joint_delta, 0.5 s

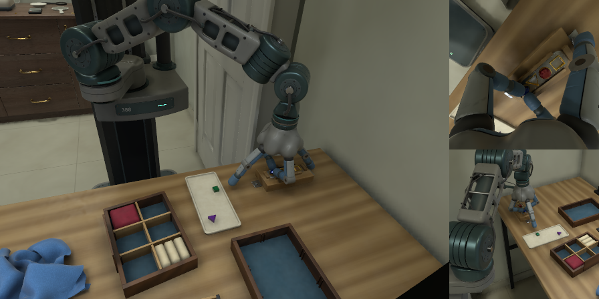R joints 26 -73 55 67 0 58 52, 542 297 20, 0 0 -100, 100 -6 0, 5, tips 0 -11 128, 116 0 145, 0 12 128, -116 0 144. Torso joints 567. Camera 1005 -77 512, -73 36 -59, 40 92 6

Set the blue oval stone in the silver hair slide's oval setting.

R491511528496499478499495t500508493i492500506m500487488r511500508
